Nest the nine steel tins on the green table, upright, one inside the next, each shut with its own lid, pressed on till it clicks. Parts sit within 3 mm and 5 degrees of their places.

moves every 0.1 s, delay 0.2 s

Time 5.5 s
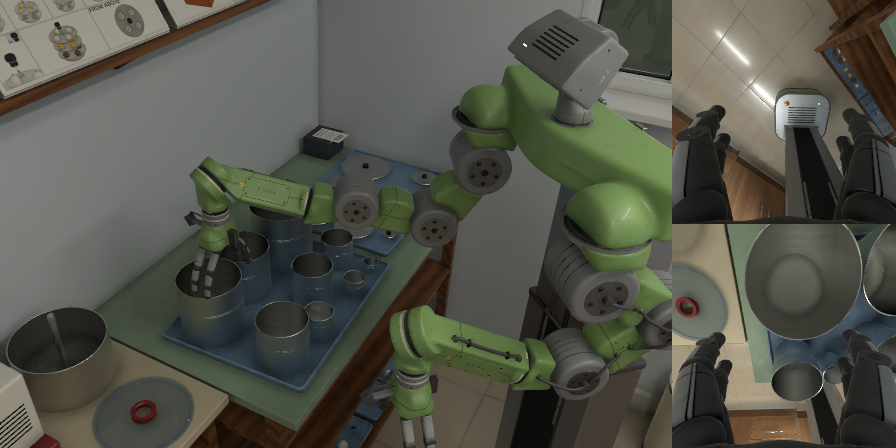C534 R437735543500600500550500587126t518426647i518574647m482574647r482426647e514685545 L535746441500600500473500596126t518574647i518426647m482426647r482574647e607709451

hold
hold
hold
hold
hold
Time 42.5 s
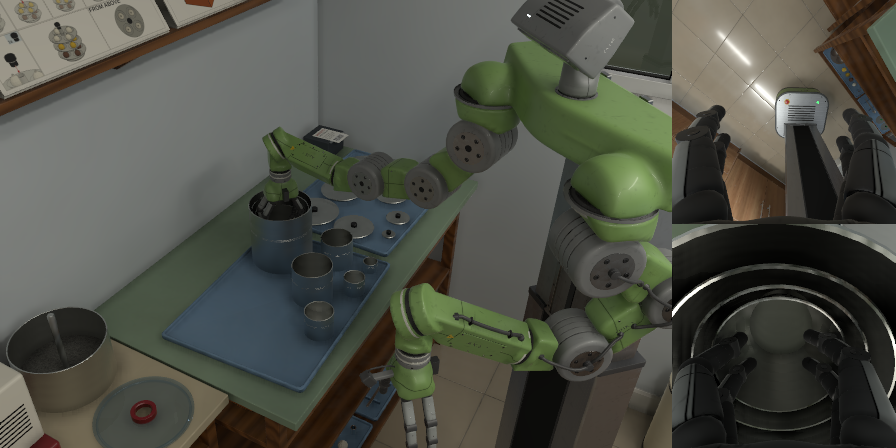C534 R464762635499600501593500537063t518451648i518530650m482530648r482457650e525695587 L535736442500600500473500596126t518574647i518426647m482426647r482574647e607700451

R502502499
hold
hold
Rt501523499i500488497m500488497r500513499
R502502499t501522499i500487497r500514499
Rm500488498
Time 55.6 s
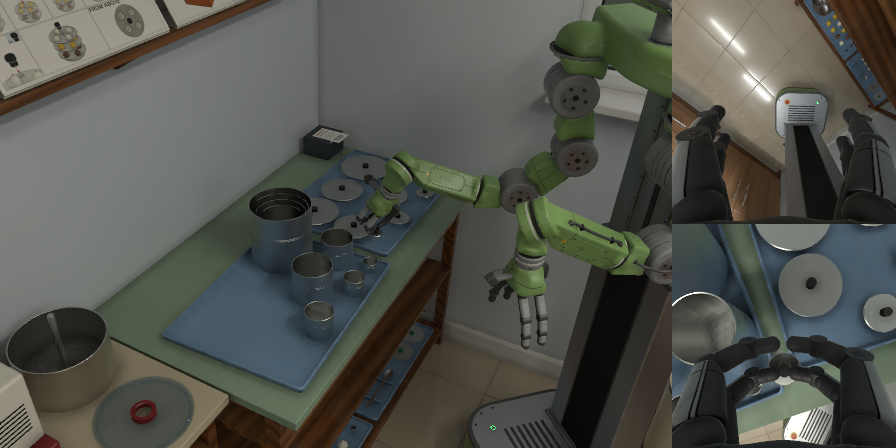C534 R528766640472591529573500569006t519489631i518510630m482513631r482487631e622721614 L599736508500600500473500596126t518574647i518426647m482426647r482574647e671700518

Rm500492496
hold
R500498496500498500500m500492495r500508495
R498497490500496500500
R495495481500493500500m500491495r500509495
R492493469500489500500
R492497466500488501500
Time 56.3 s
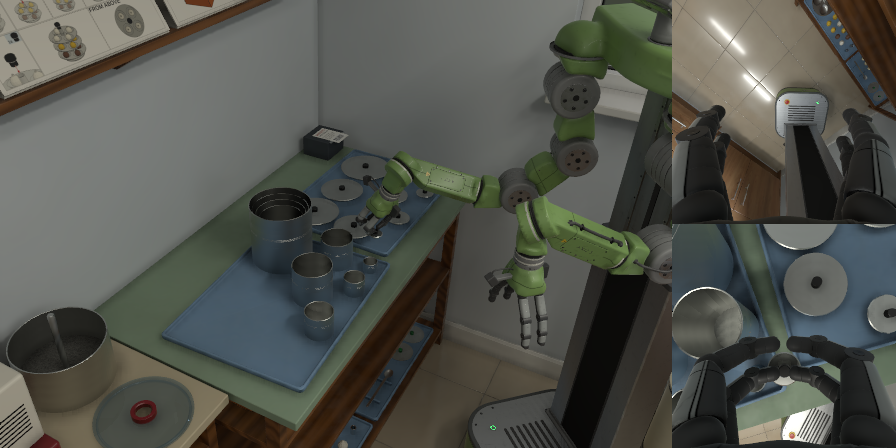C534 R527765636470591528568500573006t519489631i518511630m482513631r482487631e621720614 L599736508500600500473500596126t518574647i518426647m482426647r482574647e671700518

R494505470500489501500
R497516479500492500500m500490494
R499525489r500510494
R500527496499498500500
R501521499r500511494
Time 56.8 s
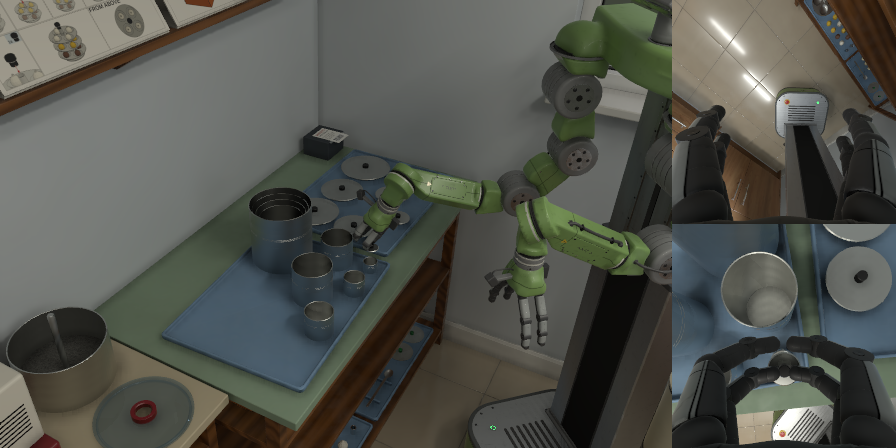C534 R523771622466591523556499583006t519489631i518511630m482512631r482487631e621721612 L599736508500600500473500596126t518574647i518426647m482426647r482574647e671700518

R501514500m500489494
R501509500
R502507500
R501505500m500488493r500512493
R501507500
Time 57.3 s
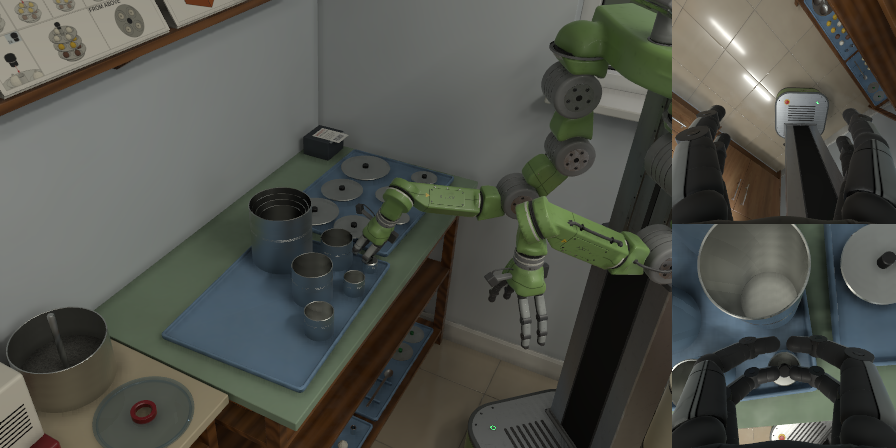C534 R523779622466591522554500584006t519489631i518511630m482512631r482487631e622723612 L599736508500600500473500596126t518574647i518426647m482426647r482574647e671700518

R501510501
R501510501
R501509500m500487494r500513494
hold
Rm500486495
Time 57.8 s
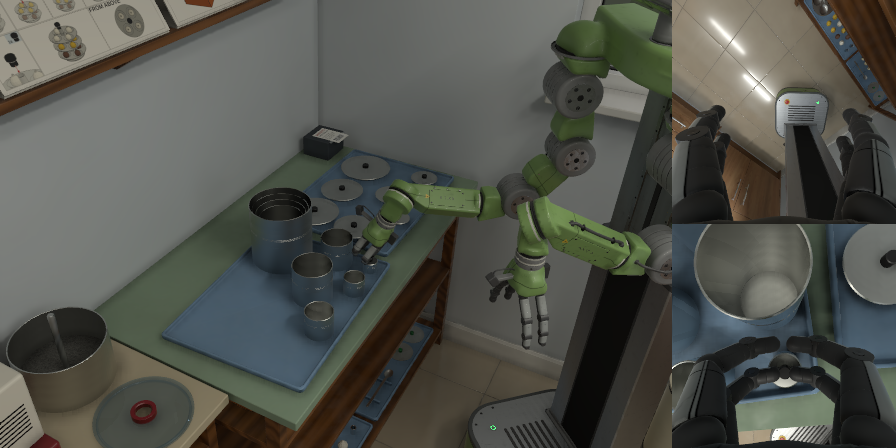C534 R523780622465591522554500584006t519489631i518511630m482513630r482488630e621723612 L600736508500600500473500596126t518574647i518426647m482426647r482574647e671700518

Rr500513495
Rm500485495
Rr500513495
Rm500485495
Rm500485495
Rr500513495
hold
Rm500485494
Rr500513494
hold
Rr500513494
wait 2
R502504500t500501500i500499500m500489496r500511496
R502502500t500505500i500495500m500497499r500503499
R501501500m500499499r500501499
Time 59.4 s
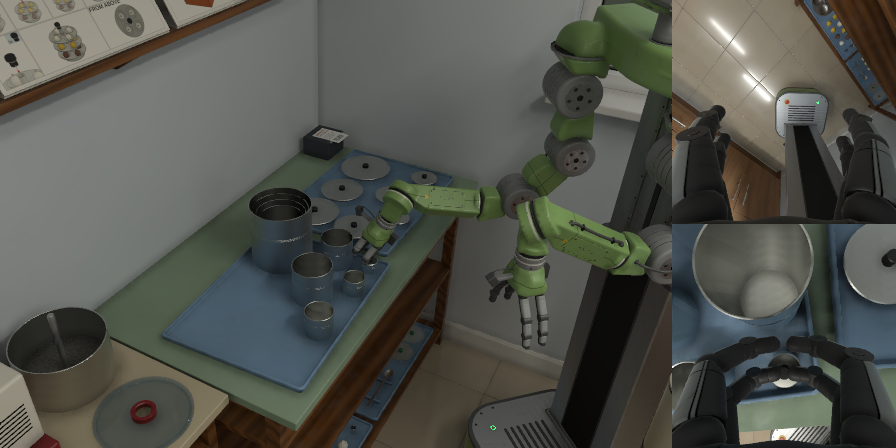C534 R523780622466591522554500584006t519489631i518510630m482510631r482489631e621723612 L600736508500600500473500596126t518574647i518426647m482426647r482574647e671700518

R501500500t500505500i500495500m500500499
Rt500500499i500499499m500497499r500503499
R502500500t500500498i500498498m500495498r500505498
hold
hold
Rr500505498
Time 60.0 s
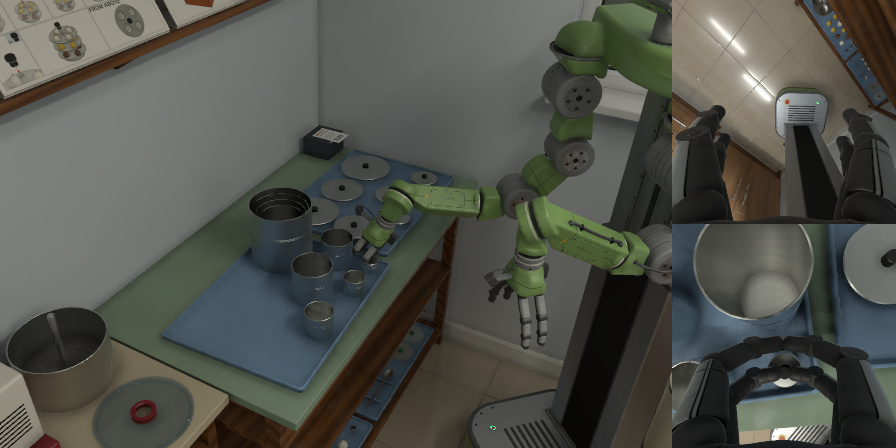C534 R523780622466591522554500584000t519493630i518506630m482511631r482489631e622723612 L599736508500600500473500596126t518574647i518426647m482426647r482574647e671700518

Rm500495498
hold
R501500500500501500500t500497501i500502500m500498499r500502499
Rt500492501i500509501m500504500r500496500
R501500500t500488502i500513501m500508500r500492500
Rt500490501i500511501m500509500r500491500
Rt500495500
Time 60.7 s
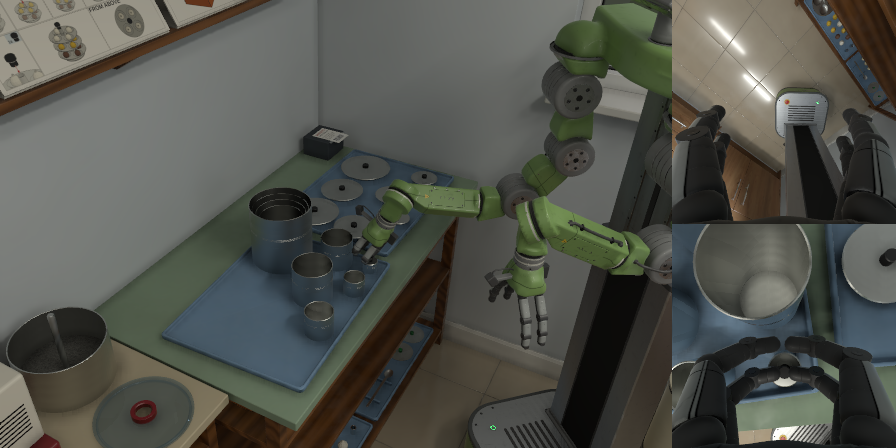C534 R523780622466591522555500583013t519485631i518513630m482515631r482485631e621723612 L599736508500600500473500596126t518574647i518426647m482426647r482574647e671700518

Ri500503500m500503500r500498500
hold
hold
R501497500
R501496500m500499500
hold
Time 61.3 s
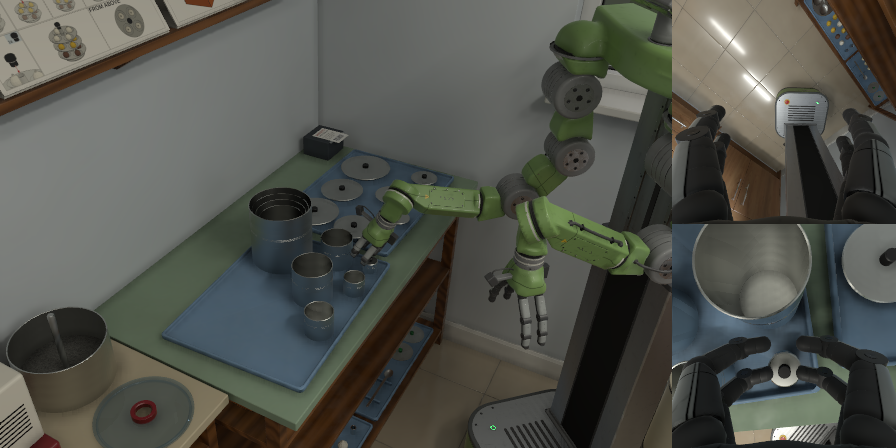C534 R523779622466591522555500583025t519480631i518520631m482521631r482480631e622723612 L599736508500600500473500596126t518574647i518426647m482426647r482574647e671700518

hold
hold
R500499501500501501500t500505500i500495500m500495500r500505500
hold
R501500500t500504500i500495500m500495500r500505500
R501500500500499500500t500503500i500495500m500495500r500505500
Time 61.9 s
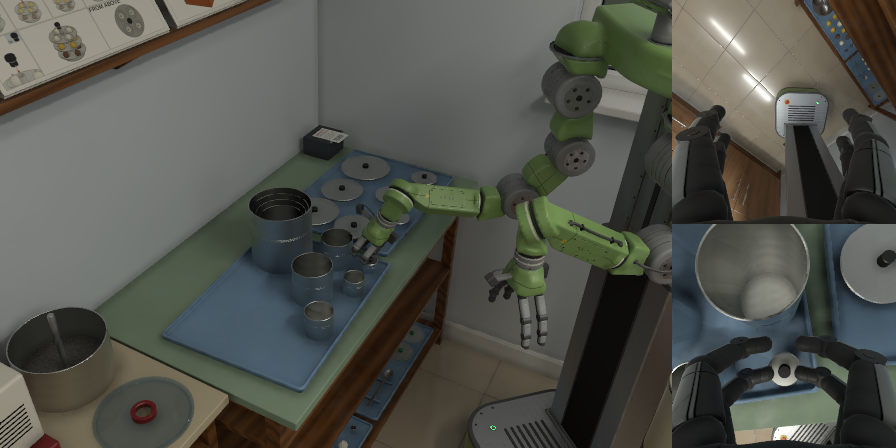C534 R523779622466591523556501583018t519484631i518517631m482517631r482483631e622723612 L599736508500600500473500596126t518574647i518426647m482426647r482574647e671700518

Rt500503500i500495500m500495500r500505500
Rt500503500m500497500
Rt500500499i500498499m500498499r500502499
Rt500501498i500496497m500494497r500506497
Rt500504496i500492495m500491494r500509494
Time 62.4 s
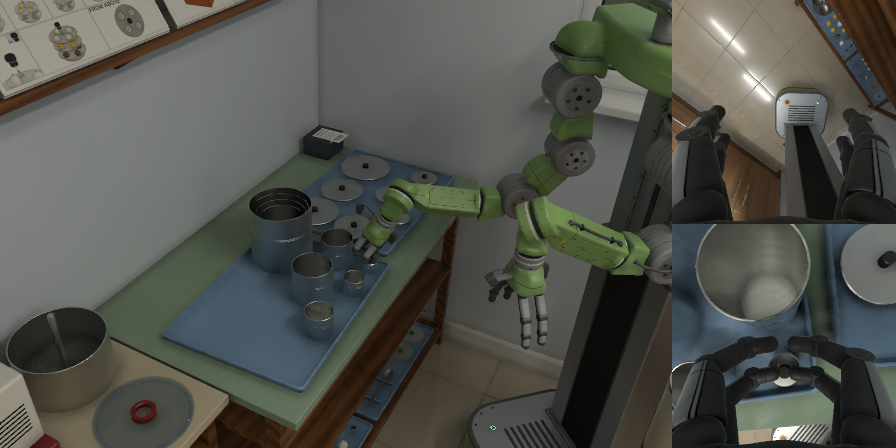C534 R523779622465591522555501583008t519487631i518511631m482513631r482487631e622723612 L599736508500600500473500596126t518574647i518426647m482426647r482574647e671700518

Rt500504497i500493496
Rt500502499i500496498m500491495
Ri500500501m500492495r500508495
Rt500499501i500502501m500493496r500507496
Rt500499503i500506504m500498500r500502500
hold
Rr500503500
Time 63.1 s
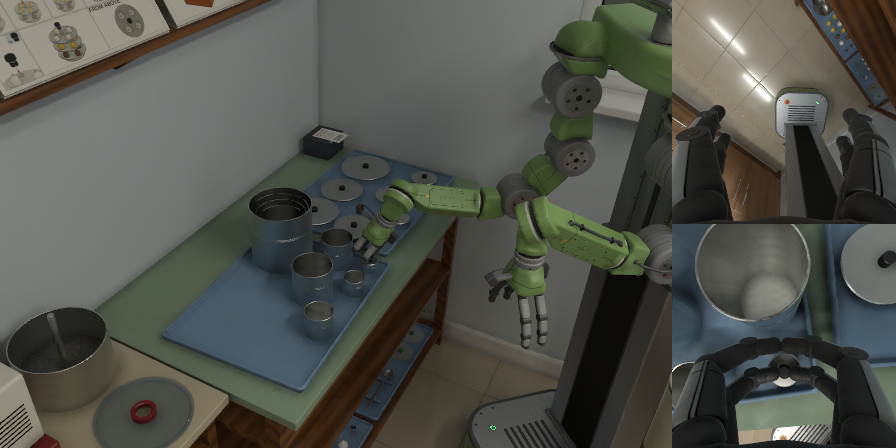C534 R523779622465591522555500583000t519490628i518506628m482512631r482487631e622723612 L599736508500600500473500596126t518574647i518426647m482426647r482574647e671700518

Rm500497499r500503499
hold
R501500500r500504498
hold
Rm500496498
Rr500505498
R501499500r500505497
R501497500m500495498
R501494500
R501490500m500495497r500506497
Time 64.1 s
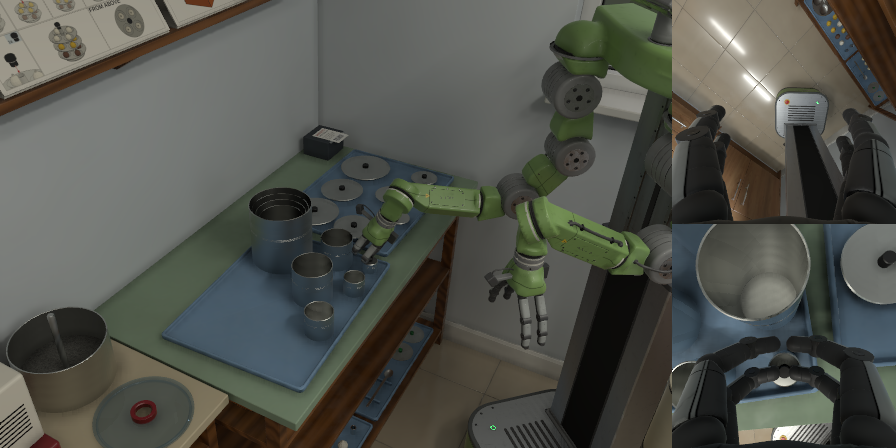C534 R523779622466591522555500583005t519489631i518511631m482513631r482488632e622723612 L599736508500600500473500596126t518574647i518426647m482426647r482574647e671700518

R501483500m500494497
R501476499
R499471496500497500500m500494496
R497470492500494500500m500493496r500507496
R495478487500490499500
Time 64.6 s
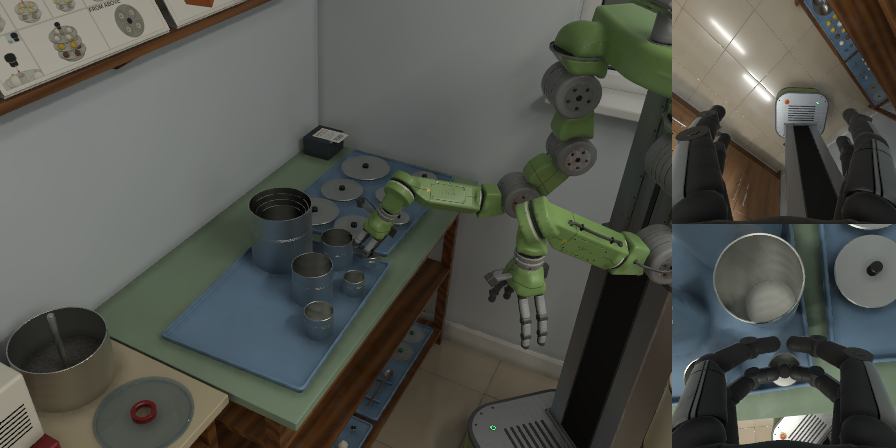C534 R523770621465591522555501584005t519489631i518511631m482513632r482488631e622721611 L599736508500600500473500596126t518574647i518426647m482426647r482574647e671700518

R493487482500487499500m500493496
R492493479500485500500
R492495477500484500500m500492496r500508496
R493495476500483500500m500492495
R493495477500483501500r500508495
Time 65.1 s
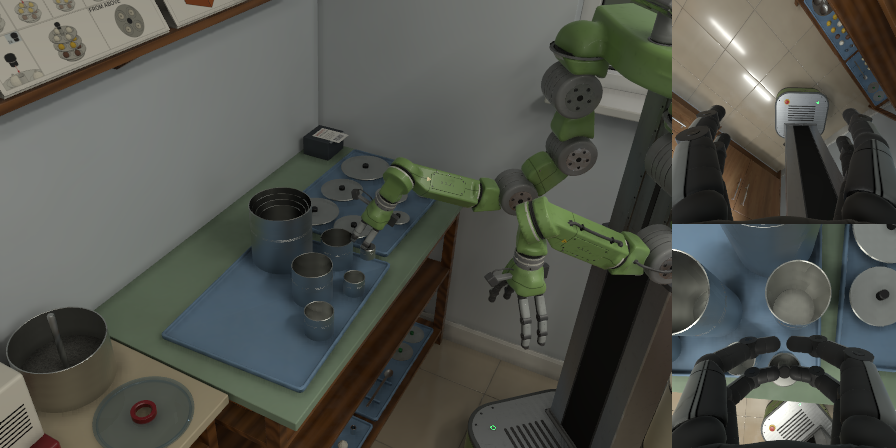C534 R519762612462591514534500594005t519489631i518511631m482513631r482488631e618719610 L599736508500600500473500596126t518574647i518426647m482426647r482574647e671700518

R494496480500485501500m500491495
R496497483500487500500r500509495
R498497488500491500500
R499498493499495500500m500491494
R500499497499498500500m500490494r500509494
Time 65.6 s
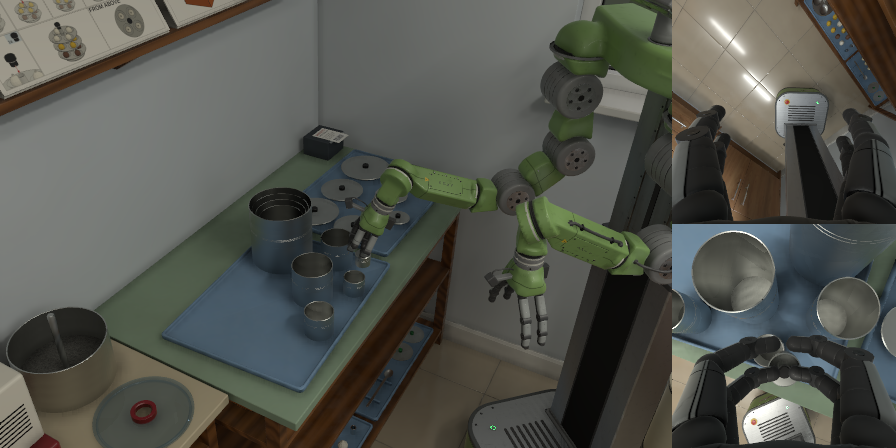C534 R516760601459591504507499600005t519489631i518511631m482513631r482488631e616718609 L599736508500600500473500596126t518574647i518426647m482426647r482574647e671700518

R501499500500499500500r500510494
R501499500
hold
Rm500489494
R497500496r500511494
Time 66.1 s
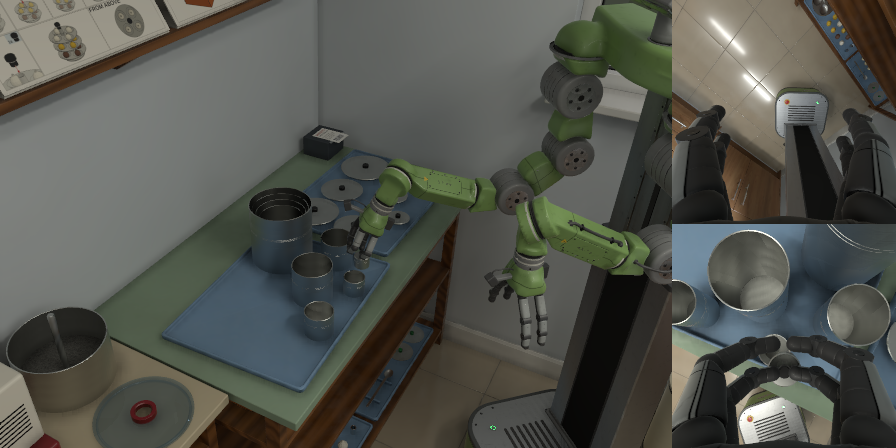C534 R515760600459591502504500600005t519489631i518511631m482512631r482487631e616718609 L599736508500600500473500596126t518574647i518426647m482426647r482574647e671700518

R492502492m500489493r500511493
R490506491
R491510492m500488493r500512493
R494514495
R499518498
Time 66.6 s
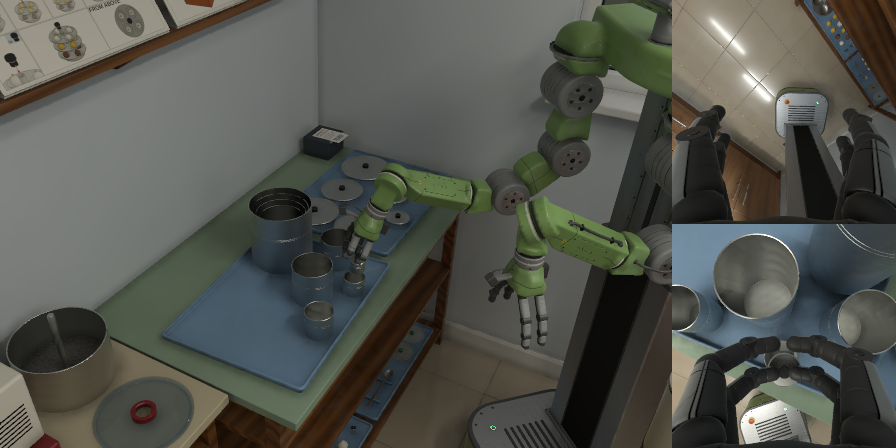C534 R511763596459591502504500600005t519489631i518511631m482512631r482487631e612717607 L599736508500600500473500596126t518574647i518426647m482426647r482574647e671700518

R501522499
R501522500m500487492r500513492
R501519500
R501515500
R501509500
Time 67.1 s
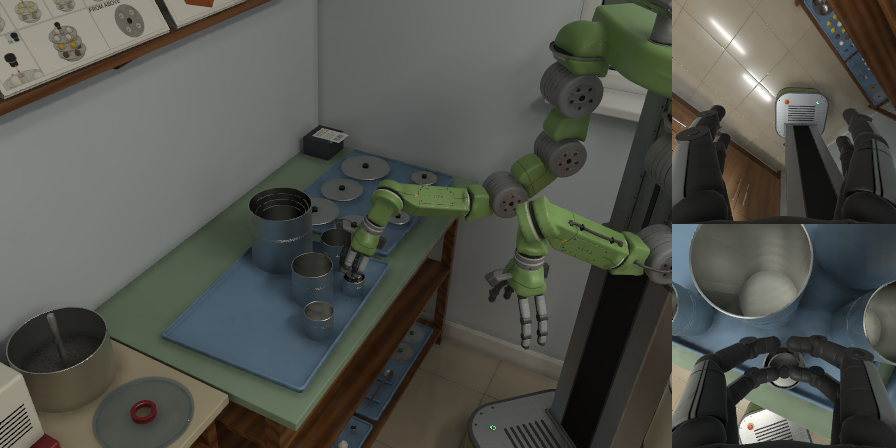C534 R510774595459591502504500600005t519489631i518511631m482512631r482487631e612720607 L599736508500600500473500596126t518574647i518426647m482426647r482574647e671700518

R501504500r500514492
R501501500m500486491
hold
Rr500514491
Rm500485491r500515491
Rt500503500i500497500m500492495r500508495
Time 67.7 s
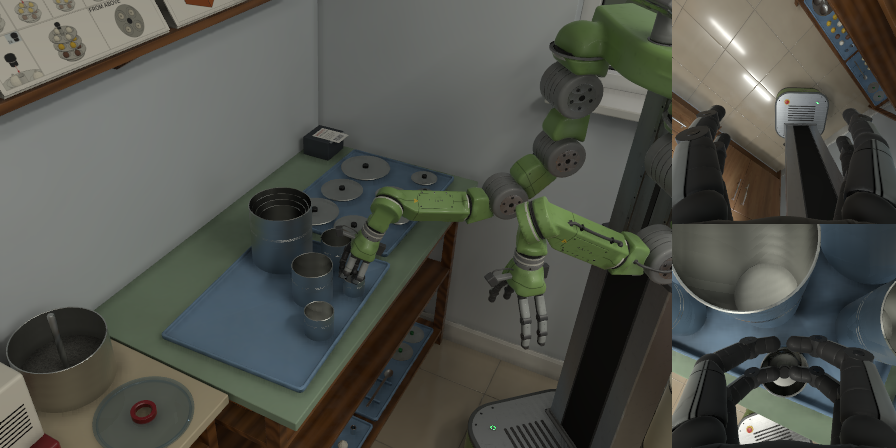C534 R510777595459591502504500600005t519489631i518511631m482512631r482487631e612720607 L599736508500600500473500596126t518574647i518426647m482426647r482574647e671700518

Rt500505500i500495500m500497498r500503498
R502500500i500495500m500498499r500502499
R502502500t500502500i500498500r500501499
R501503500t500500499i500497498m500495498r500505498
R501502500m500496498
Ri500498498r500504498
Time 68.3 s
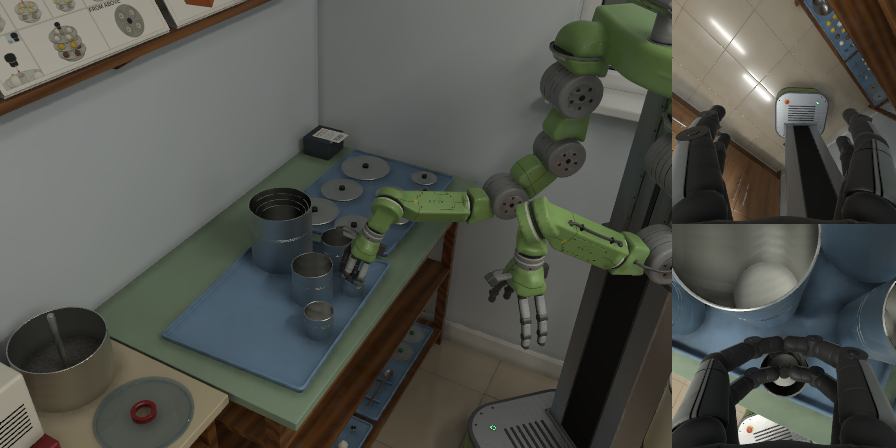C534 R510778595459591502504500600000t519493631i518507631m482512631r482487631e612720607 L599736508500600500473500596126t518574647i518426647m482426647r482574647e671700518

Rt500501499
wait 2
Rt500497500i500502500m500499499r500501499
R501501500499501500500t500491500i500509500m500504499r500496499
Rt500488502i500513501m500507500r500493500
Rt500491501m500508500r500492500
Rt500495500m500508501r500493501
